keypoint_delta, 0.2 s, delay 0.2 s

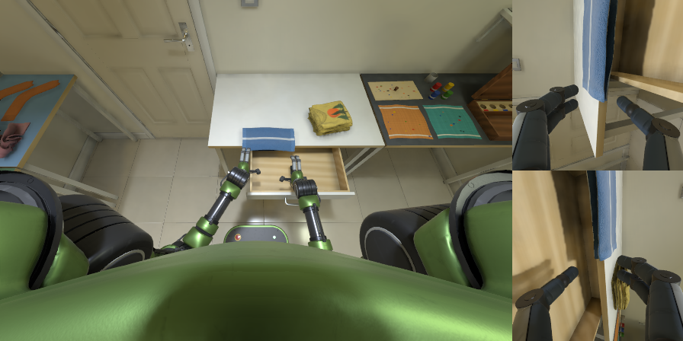R 192 796 396, -2 33 94, -1 -94 33, 55, tips 0 -37 146, 12 36 146, -12 35 147. L -49 787 436, 12 34 93, -4 94 -34, 55, tips 0 37 145, 12 -35 147, -12 -36 147. Base. Head 0 66. Camera 1602, 0 91 41, 100 0 0

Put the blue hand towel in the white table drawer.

R496527541497492508496480502t500500500i500500500m500501500 L500534504500491509499479502t500500500i500500500m500500500 B500500500
